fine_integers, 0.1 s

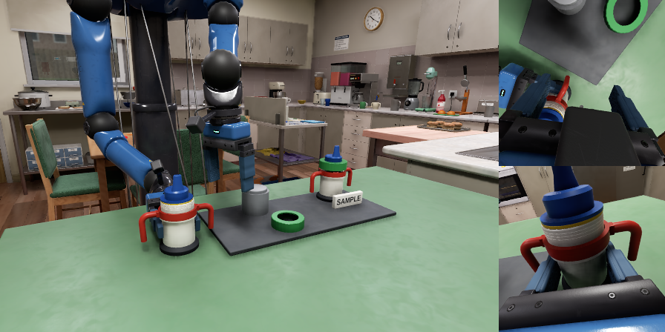R 564 -153 46, 98 -10 -14, -11 -99 0, 65. L 591 -45 137, 0 7 -100, 97 25 2, 94. Camera 1127 -340 326, -81 52 -25, 54 84 1
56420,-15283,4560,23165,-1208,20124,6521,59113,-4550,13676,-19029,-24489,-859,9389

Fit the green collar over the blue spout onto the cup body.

56454,-15303,4520,23145,-1180,20109,5700,60253,288,12044,-17239,-25952,-514,9389
